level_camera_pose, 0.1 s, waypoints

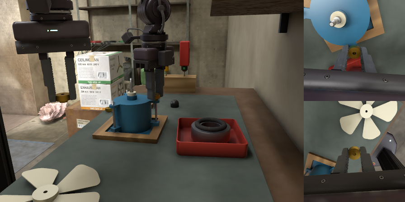R -160 105 413, 1 100 0, -95 0 -31, 22. L 5 165 623, 0 100 0, 64 0 77, 24. Base. Camera 1131, -1 29 96, 100 3 0
R460526353501600500405500469022 L501541406500600500564500577024 B500500500

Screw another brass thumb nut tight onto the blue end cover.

R460526353501600500405500469000 L502541406501600500592499540000
